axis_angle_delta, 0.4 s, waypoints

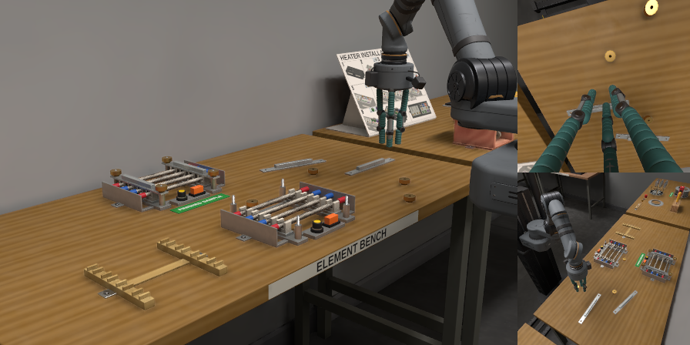R 535 -198 99, 0 1 -100, -49 87 1, 32. Base. Camera -291 1175 487, 66 -69 -29, -73 -69 -1

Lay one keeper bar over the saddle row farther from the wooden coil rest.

position: 0.0 0.1 0.0; rotation: -0.98 0.20 0.02 0.1
base: -0.1 -5.2 0.1
